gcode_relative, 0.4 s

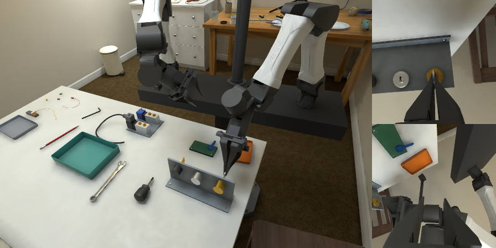R 333 -54 201, -21 77 -61, -83 19 53, 33. L 489 94 80, 86 -6 -50, 7 100 0, 1. Camera 876 171 587, -69 -35 -64, -40 92 -7

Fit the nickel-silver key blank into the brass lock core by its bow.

T2 G91 G1 X10.4 Y-0.5 Z0.3 A-0.3 B0.3 C-0.3 S0.0
